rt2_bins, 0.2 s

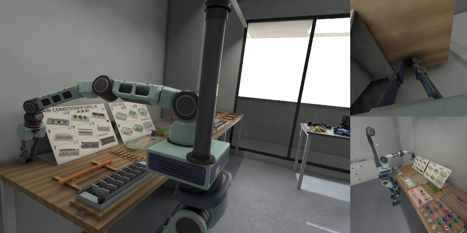R 781 187 787, 30 0 -96, 1 100 1, 24. Base. Camera -252 676 1211, 44 -88 -17, -89 -46 8

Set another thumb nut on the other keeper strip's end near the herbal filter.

0 128 128 140 128 128 128 255 128 128 128
